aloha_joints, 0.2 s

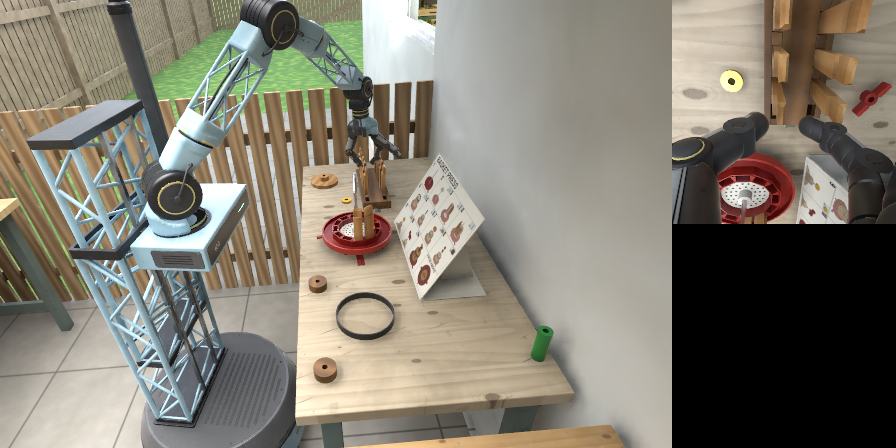R joints -37 39 19 93 -20 48 55, 539 558 177, 8 2 -100, 98 18 8, 29, tips 0 -27 176, 30 123 158, 0 25 178, -30 125 157. Torso joints 508. Base. Camera 641 -891 829, -14 83 -54, 99 12 -6
[-0.646, 0.678, 0.336, 1.622, -0.356, 0.836, 0.959, 0.19, 0.000, -0.027, 0.176, 0.030, 0.123, 0.158, 0.000, 0.025, 0.178, -0.030, 0.125, 0.157, 0.508, 0.000, 0.000, 0.000]

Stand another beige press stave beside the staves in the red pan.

[-0.655, 0.702, 0.324, 1.632, -0.366, 0.801, 0.969, 0.14, 0.000, -0.022, 0.176, 0.030, 0.125, 0.157, 0.000, 0.021, 0.178, -0.030, 0.124, 0.157, 0.508, 0.000, 0.000, 0.000]
